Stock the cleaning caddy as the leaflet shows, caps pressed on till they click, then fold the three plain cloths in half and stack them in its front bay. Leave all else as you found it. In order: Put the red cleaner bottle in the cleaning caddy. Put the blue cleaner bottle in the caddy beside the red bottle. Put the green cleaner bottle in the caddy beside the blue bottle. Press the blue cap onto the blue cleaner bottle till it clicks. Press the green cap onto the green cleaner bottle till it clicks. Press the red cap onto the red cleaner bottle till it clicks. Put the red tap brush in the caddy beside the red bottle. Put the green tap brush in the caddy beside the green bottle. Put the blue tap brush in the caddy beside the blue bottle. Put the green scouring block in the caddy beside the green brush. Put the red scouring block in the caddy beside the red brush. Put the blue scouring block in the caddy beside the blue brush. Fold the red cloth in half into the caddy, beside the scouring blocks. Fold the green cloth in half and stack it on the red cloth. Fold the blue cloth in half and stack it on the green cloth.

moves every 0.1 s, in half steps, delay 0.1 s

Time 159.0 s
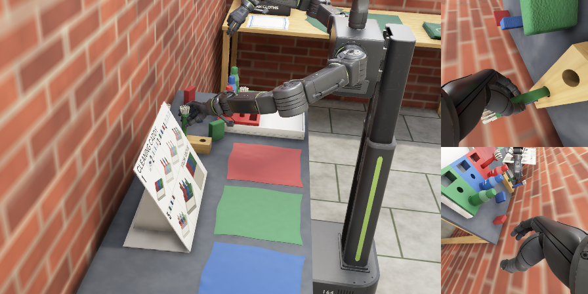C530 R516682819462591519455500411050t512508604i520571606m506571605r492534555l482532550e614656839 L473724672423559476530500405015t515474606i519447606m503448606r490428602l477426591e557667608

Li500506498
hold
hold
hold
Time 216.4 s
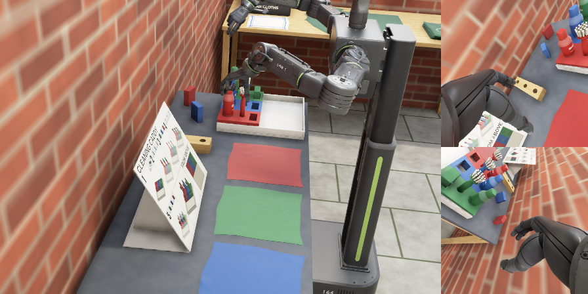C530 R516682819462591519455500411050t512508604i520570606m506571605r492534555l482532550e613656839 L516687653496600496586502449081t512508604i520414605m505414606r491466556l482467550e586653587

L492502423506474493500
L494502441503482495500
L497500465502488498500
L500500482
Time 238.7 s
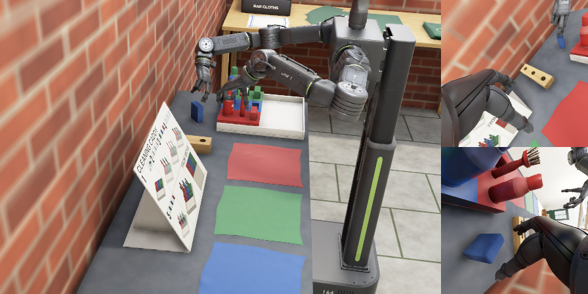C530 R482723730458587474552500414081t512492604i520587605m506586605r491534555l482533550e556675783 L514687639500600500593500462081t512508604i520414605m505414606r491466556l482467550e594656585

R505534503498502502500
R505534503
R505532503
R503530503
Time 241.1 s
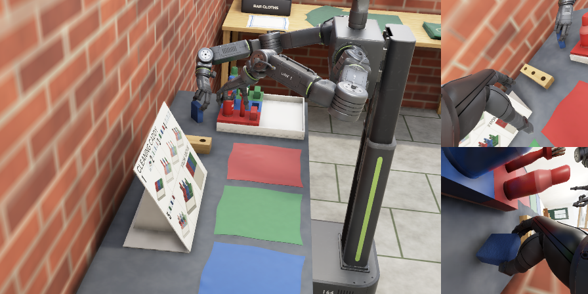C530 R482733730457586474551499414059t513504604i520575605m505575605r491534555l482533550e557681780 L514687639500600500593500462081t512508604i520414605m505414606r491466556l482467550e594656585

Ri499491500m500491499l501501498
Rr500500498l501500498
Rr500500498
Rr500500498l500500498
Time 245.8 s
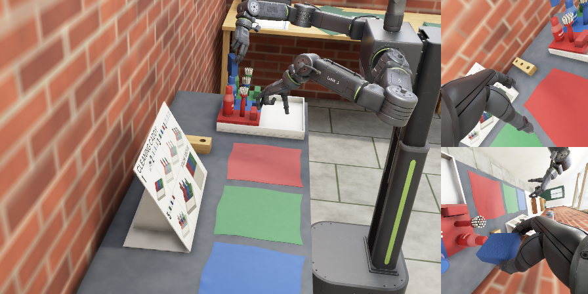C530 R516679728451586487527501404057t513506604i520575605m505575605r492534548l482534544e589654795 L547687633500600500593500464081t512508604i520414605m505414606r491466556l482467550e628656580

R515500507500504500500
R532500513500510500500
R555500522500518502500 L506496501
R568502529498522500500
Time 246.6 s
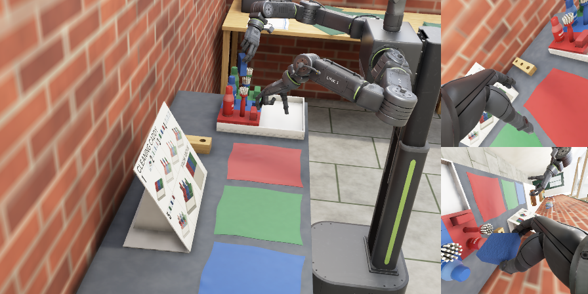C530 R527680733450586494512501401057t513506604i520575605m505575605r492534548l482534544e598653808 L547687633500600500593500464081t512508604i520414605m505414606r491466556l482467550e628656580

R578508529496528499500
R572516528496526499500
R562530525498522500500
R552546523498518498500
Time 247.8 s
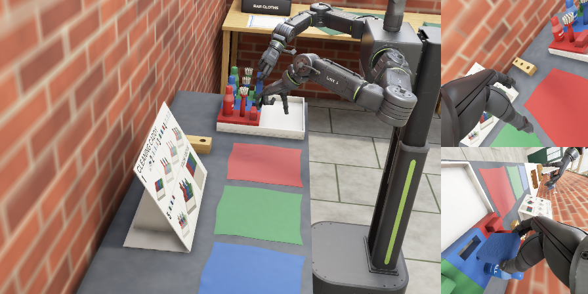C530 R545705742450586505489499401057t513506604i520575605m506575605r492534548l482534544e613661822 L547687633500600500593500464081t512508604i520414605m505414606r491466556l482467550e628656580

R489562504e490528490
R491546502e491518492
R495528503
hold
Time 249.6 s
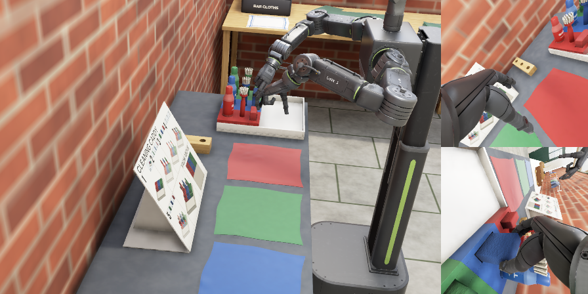C530 R543721742448585506488499401057t513506604i520575605m506575605r492534548l482534544e611667820 L547687633500600500593500464081t512508604i520414605m505414606r491466556l482467550e628656580

R502514500
R502514500
R502514500
R502514500
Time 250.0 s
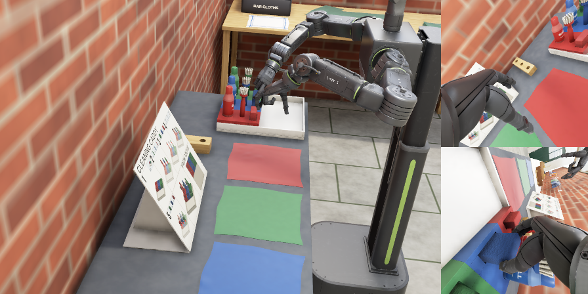C530 R543724742448585506488499401057t513506604i520575605m506575605r492534548l482534544e611669820 L547687633500600500593500464081t512508604i520414605m505414606r491466556l482467550e628656580

R502514500
R502516500
R504516501
R504516501
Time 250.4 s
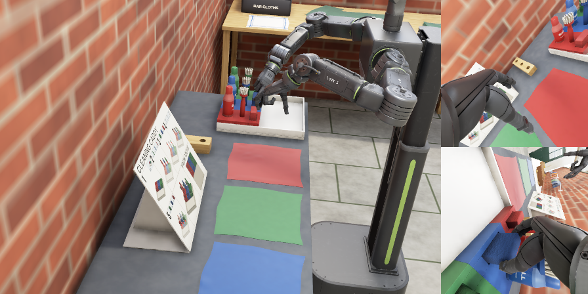C530 R543726742448585506488500401057t513506604i520575605m506575605r492534548l482534544e611670820 L547687633500600500593500464081t512508604i520414605m505414606r491466556l482467550e628656580

R504514501
R502514502
R502514502
hold
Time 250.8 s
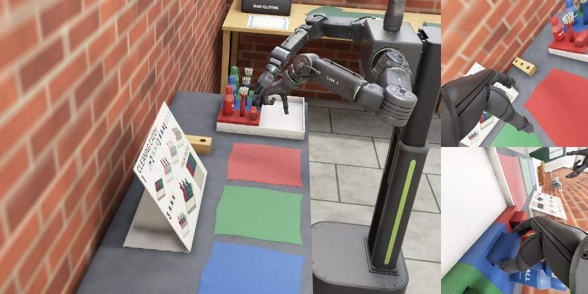C530 R543729742448585506488499401057t513506604i520575605m506575605r492534548l482534544e611671819 L547687633500600500593500464081t512508604i520414605m505414606r491466556l482467550e628656580

R502506500
hold
hold
Rt502517499i499491500r500501499l500501499
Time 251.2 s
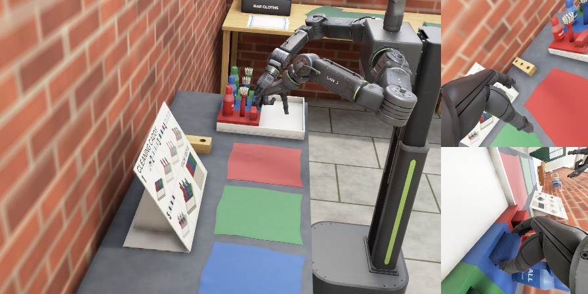C530 R543730742448585506488499401057t513505604i520575605m505575605r492534548l482534544e611672819 L547687633500600500593500464081t512508604i520414605m505414606r491466556l482467550e628656580

Rt502514499i499493500m500493499r500501500
Rt501506500i500497500m500497500
Rt500499500i500501500m500501500r500499500l500499501
Rt500499500r500499500l500499501
Rt500499500i500502500m500502500
Rt500498500i500502500m500503500
Rt500495500i500505500m500505500
Rt500490500i500509500m500509500r500500503l500500502
Ri500507500m500507500l501499503
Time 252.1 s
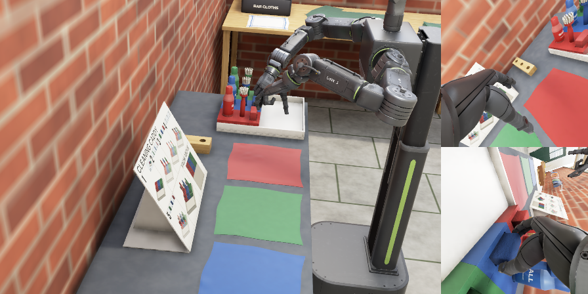C530 R543730742448585506488499401065t513502604i520579605m505579605r492534548l481534544e611672819 L547687633500600500593500464081t512508604i520414605m505414606r491466556l482467550e628656580

Rm500504500r500500506
Rl501499504
hold
Rr500500502
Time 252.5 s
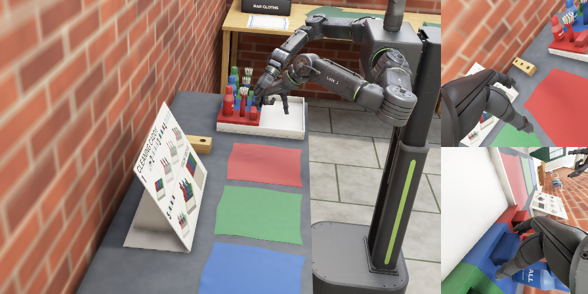C530 R543730742448585506488499401080t513493604i520586605m506586605r492534553l482533547e611672819 L547687633500600500593500464081t512508604i520414605m505414606r491466556l482467550e628656580

Rr500500502l500500501
Rl500500501
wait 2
R508482502 L498498508
R512462501 L495500515500498500500
R516434499 L488500526
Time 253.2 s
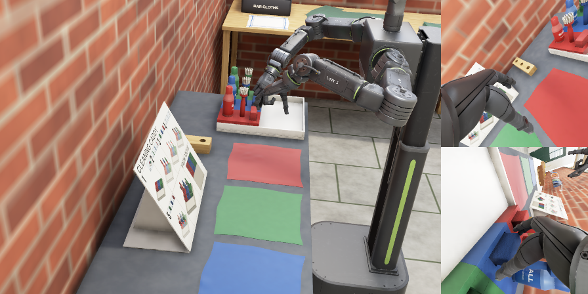C530 R543730742448585506488499401080t513493604i520586605m506586605r492534556l482532550e611672819 L546687633500600500593500464081t512508604i520414605m505414606r491466556l482467550e628656580

R516414499 L484500536500496500500
R515402499 L482500539
R510396500 L481500541500496502500
R506394499e504450509 L481500541500496502500
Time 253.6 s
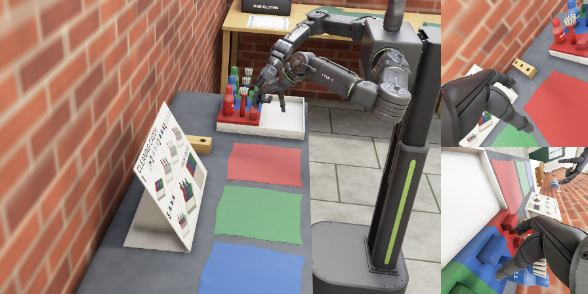C530 R545718742448585506488499401080t513493604i520586605m506586605r492534556l482532550e613667821 L544687638501600500594500466081t512508604i520414605m505414606r491466556l482467550e623654582

R504394501e503448507 L481500543500494502500
R495400503498502500500e498452502 L479500543
R487412505498504500500 L481500541500496500500
R485440505 L486498530
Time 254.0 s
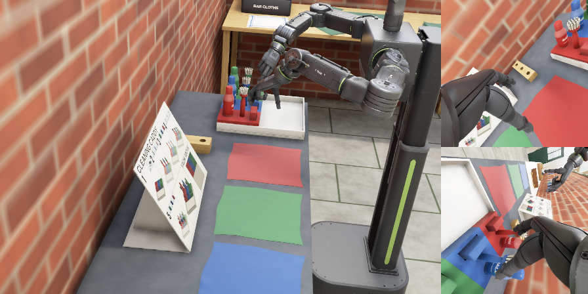C530 R545702742448585506488499401080t513493604i520586605m506586605r492534556l482532550e613659822 L540688644500600500595500468081t512508604i520414605m505414606r491466556l482467550e616652584

hold
R498486502500502500500
hold
L504498501
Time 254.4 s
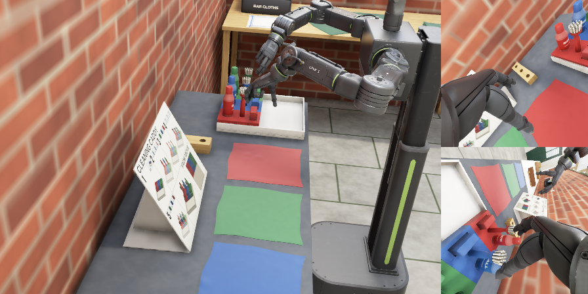C530 R543695743449586506486499401080t513493604i520586605m506586605r492534556l482532550e613656822 L538688648500600500595500469081t512508604i520414605m505414606r491466556l482467550e612650586

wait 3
R502500500
R502500500 L503500503
hold
hold
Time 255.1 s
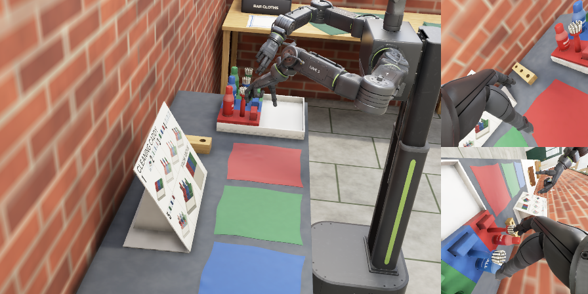C530 R543695743449586506486499401080t513493604i520586605m506586605r492534556l482532550e613656822 L538688648500600500595500469081t512508604i520414605m505414606r491466556l482467550e613650586

hold
R498496502497510497500t500503500i500497500m500497500 L496498511500498500500t500496500i500501500m501502499
R493492503493520494500t500509500i500491500m500491500 L487498522502496500500t500490500i500507500m501507499
R487488503490530492500t500512500i500488500m500488500 L481498533t500487500i500511500m500511500
R485488503490532492500t500507500i500495500m500497500 L480500539500496500500t500490500i500511499m500512500
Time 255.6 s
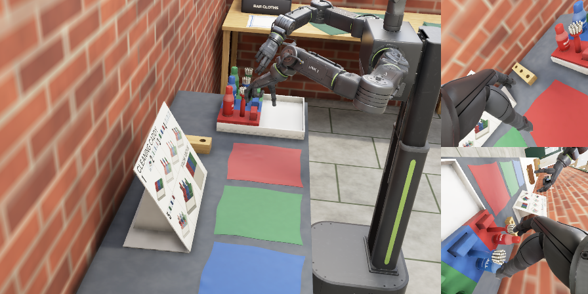C530 R543695743450586507482498402073t513496605i520582605m505582605r492534556l482532550e612656822 L538688649500600500595500470075t512503604i520416606m505416605r491466556l482467550e611650586

R485488505490534492500t500506500i500498500m500497500r500500499 L479500543500496500500i500503499m500505500
R485490505489534494500t500502500i500498500m500498500r499500500 L481500543500494500500i500504500m500504500
R485490505489534494500t500504500i500498500m500498500 L481500543t500499500m500502500
R483492505490534492500t500509500i500495500m500495500r500500499l500501499 L481500541500496502500
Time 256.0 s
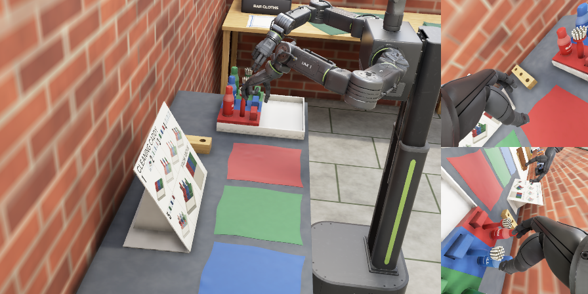C530 R540693743456589511464494407058t513505605i520575605m505576605r492534555l482532550e611656821 L534688655501600500596500472055t512494604i520425605m505426605r491466556l482467550e605648590

R480492506490534492500t499500500i501500500m500499500r501500500l500501500 L479500541500496502500
R478494506490534492500t500505500i500497500m500496500 L479500541500496502500
R478494508489534494500t500497500i500499500m500499500r500500501l500500501 L479500541500496500500e462486533
R478496506489534494500i500499500e484494486 L481500543500496500500e462482537
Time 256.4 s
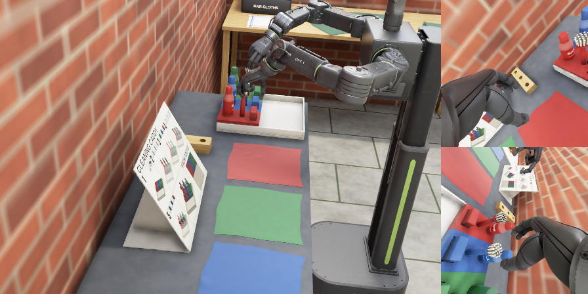C530 R537692744462592513447490415051t512509605i520572605m505573605r492534555l482533550e609656819 L530688661500600500597500474053t512494604i520428605m505428605r491466556l482467550e599647595

R478496506490534492500 L481498543500496500500e464486535
R478496508490536492500 L481498543500496502500e463488537
R478496508490536492500 L479500541502494502500
R478496508490534492500 L479500541
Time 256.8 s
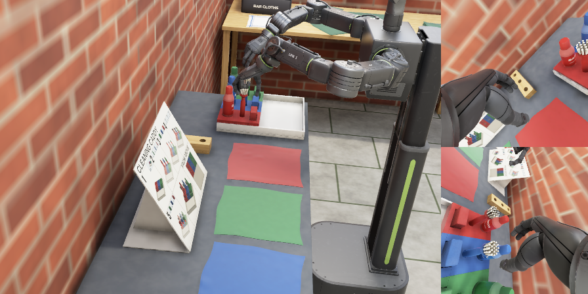C530 R533692745469594514432489427051t513508605i520571605m505572605r492534556l482533550e606655817 L527688668501600500597499477053t512494604i520429605m505428605r491466556l482467550e593644600

R478496508489534494500 L479500541502496500500
R478496506489534494500 L481500541500496500500
R478496506489534494500 L481500541500496500500
R478496506490534492500 L481500541500496502500
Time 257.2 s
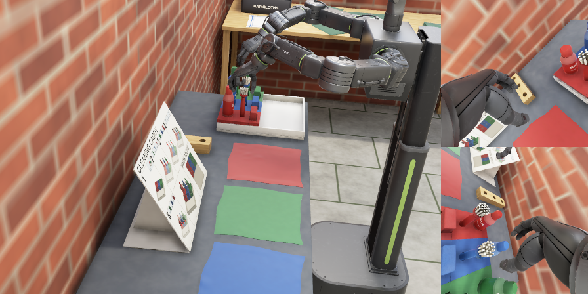C530 R530691746476596514419488442051t513508605i520571605m505572605r492534556l482533550e604655815 L523689674500600501598500479053t512494604i520429605m505428605r491466556l482467550e588643605

R478496508490534492500 L479500541500496502500
R478496508490534492500 L479500541500496502500
R476496507490534492500 L479500543500496500500
R478496508490534492500 L479500543500494500500
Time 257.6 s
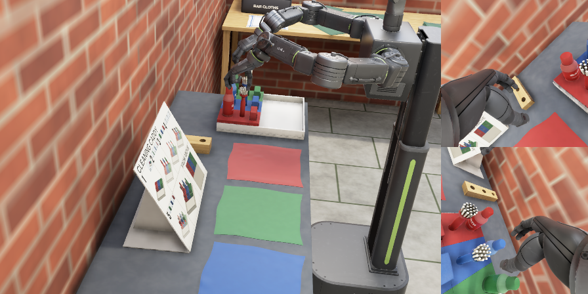C530 R526691747483598511409489459051t513508605i520571605m505572605r492534556l482533550e601655812 L519689681500600500598500481053t512494604i520429605m505428605r491466556l482467550e583643611

R478496508491534492500 L481500541
R478496508491534492500 L481500541500496502500
R478494508489534494500 L481500541502496502500
R478494506489534494500e479492473 L479500541502496502500
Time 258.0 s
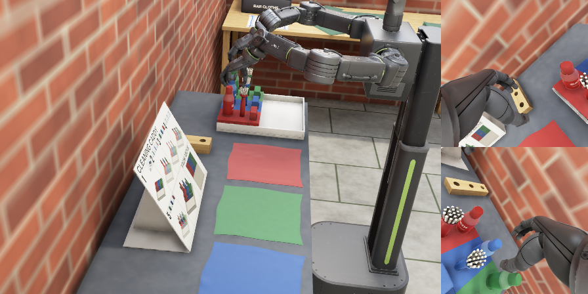C530 R522691748490599509403492477051t513508605i520571605m505572605r492534556l482533550e598655808 L516689687501600500599499484053t512494604i520429605m505428605r491466556l482467550e579643618

R478496508489534494500e483482476 L479500541500496500500e480494547
R478496508490534492500e483470474 L479500541500496500500
R480496508491532492500e485464474 L482498537500496500500
R482496506491530494500e485468474 L484500536500496502500
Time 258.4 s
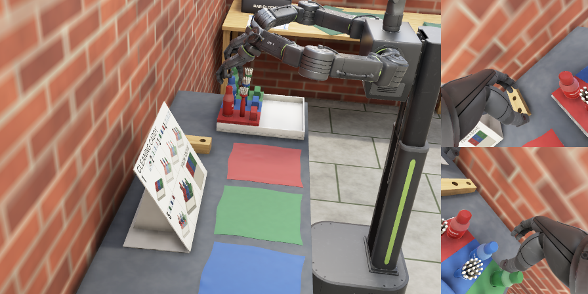C530 R518690749496600504400496495051t513508605i520571605m505572605r492534556l482533550e596653805 L512689693501600500599500486053t512494604i520429605m505428605r491466556l482467550e576642625

R487496505493524494500e487476477 L488500528
R489496504495518497500 L492500521
L496498511
hold
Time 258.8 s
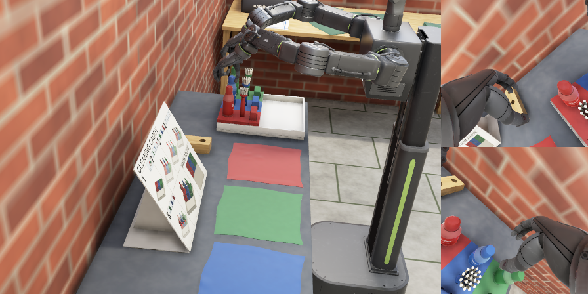C530 R516690750500600500400500510051t513508605i520571605m505572605r492534556l482533550e594648802 L509690698500600500599500487053t512494604i520429605m505428605r491466556l482467550e574642631

R502498500500502500500
L502498500
hold
hold
B499502500
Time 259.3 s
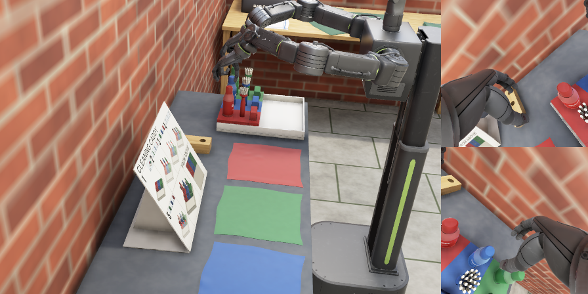C530 R515690750500600499401500512051t513508605i520571605m505572605r492534556l482533550e594648801 L509690699500600500599500487053t512494604i520429605m505428605r491466556l482467550e573642631

B495509500
B488518500
L506496493502498500500 B482528500
B477536500
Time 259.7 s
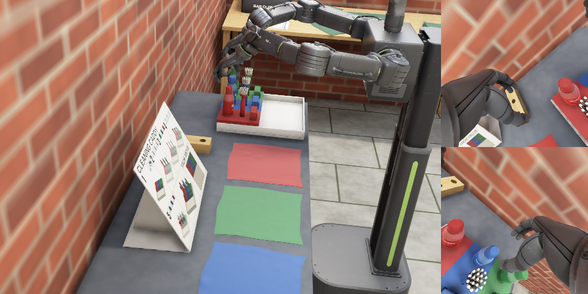C530 R517691746500600499401500512051t513508605i520571605m505572605r492534556l482533550e596648797 L511690695500600499599500487053t512494604i520429605m505428605r491466556l482467550e575642628

L506496491 B473544500
B468550500
B465555500
B464558500
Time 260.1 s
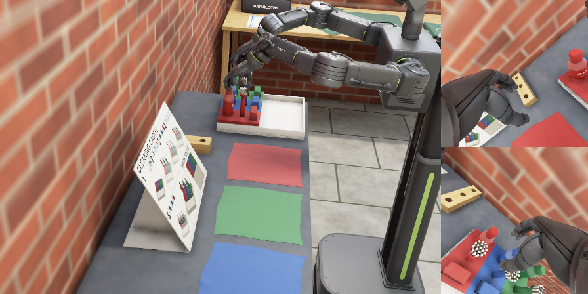C530 R527690725500600499401500512051t513508605i520571605m505572605r492534556l482533550e604648779 L521690674500600500599500488053t512494604i520429605m505428605r491466556l482467550e584642609

B464559500
B464558500
B465556500
B467552500
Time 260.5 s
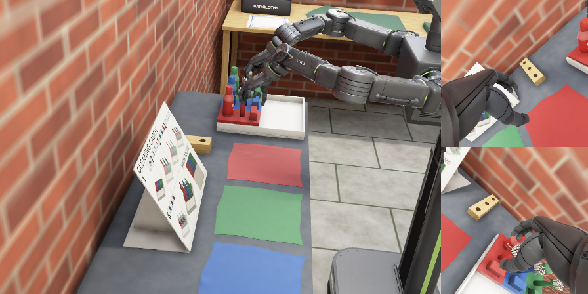C530 R540690698500600500401500512051t513508605i520571605m505572605r492534556l482533550e616648753 L533690647500600501599500488053t512494604i520429605m505428605r491466556l482467550e596642583

B471546500
B475539500
B481531500
B487521500
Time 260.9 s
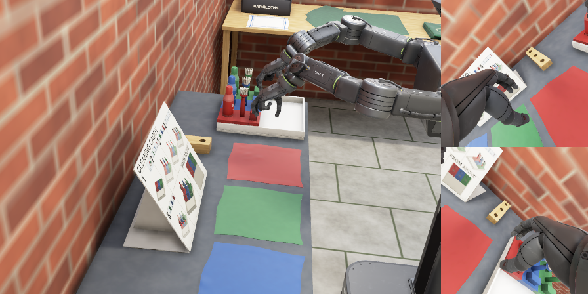C530 R549690678500600500401500512051t513508605i520571605m505572605r492534556l482533550e626648731 L542689627500600501599500488053t512494604i520429605m505428605r491466556l482467550e606642562

B493511500
hold
hold
hold
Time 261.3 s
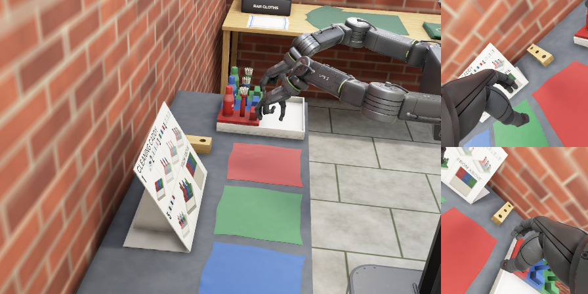C530 R551690674500600500401500512051t513508605i520571605m505572605r492534556l482533550e629648725 L544690623500600501599500488053t512494604i520429605m505428605r491466556l482467550e609642556

hold
hold
hold
hold
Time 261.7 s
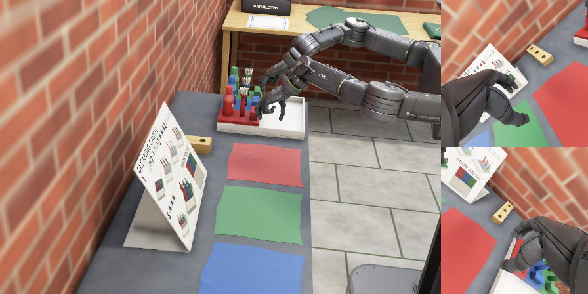C530 R551690674500600500401500512051t513508605i520571605m505572605r492534556l482533550e629648725 L544690623500600501599500488053t512494604i520429605m505428605r491466556l482467550e609642556

hold
R502516500 L502516500
R502536498 L504536501
R502562498 L504564501
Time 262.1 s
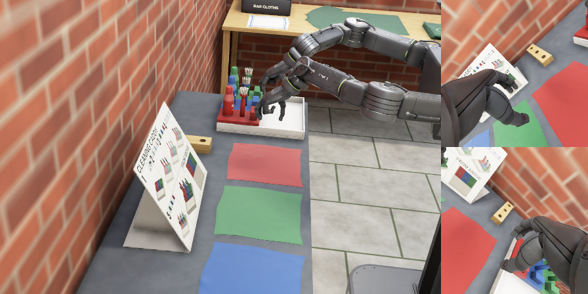C530 R551691675500600500401500512051t513508605i520571605m505572605r492534556l482533550e629648725 L544691623500600500599500488053t512494604i520429605m505428605r491466556l482467550e609642556

R502582498 L504584501
R502596500 L502598502
R502602500e495546495 L503602503e492548509
R504604501 L503604503e491550514
